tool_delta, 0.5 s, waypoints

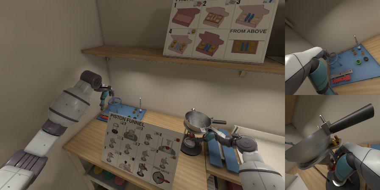R 328 601 477, -88 47 6, 7 0 100, 30, tips 22 33 153, 30 86 155, 5 82 154. L -254 468 671, -7 100 0, -13 -1 -99, 119, tips 22 30 142, 30 -146 143, 5 -146 144. Base. Camera 695, 0 52 85, 100 0 0

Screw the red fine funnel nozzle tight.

R499500500500500500508t500496500i500502499m500505500 L500500500t499500500i500500500m500500500 B500500500
